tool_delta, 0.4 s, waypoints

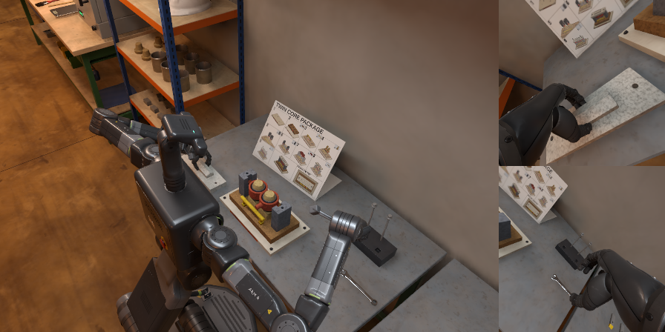R 301 1020 730, 0 100 0, 61 0 79, 50, tips 15 14 124, 23 79 126, 6 80 126, -10 40 66, -22 39 59. L -230 1293 1359, 0 100 0, -81 0 -58, 33, tips 15 -23 124, 23 -72 125, 6 -72 125, -9 -41 58, -21 -40 52. Base. Camera 2185, 0 69 72, 100 0 0

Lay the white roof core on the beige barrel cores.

R501501500500500500499t500500500i500500500m500500500r500500500l501501500 L500499481500500500485t504460483i498522493m499521492r499499498l500499499 B500500500
